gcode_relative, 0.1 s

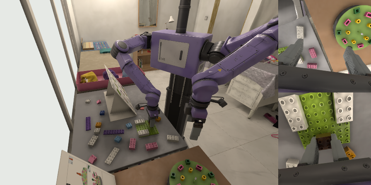R 368 40 40, 0 0 -100, -58 -81 0, 30. L 440 300 233, 0 0 -100, 87 50 0, 94. Base. Camera 904 400 667, -64 -56 -53, -65 76 0

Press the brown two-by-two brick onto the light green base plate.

T1 G91 G1 X0.2 Y0.2 Z-1.9 A0.0 B0.0 C0.0 S20.6
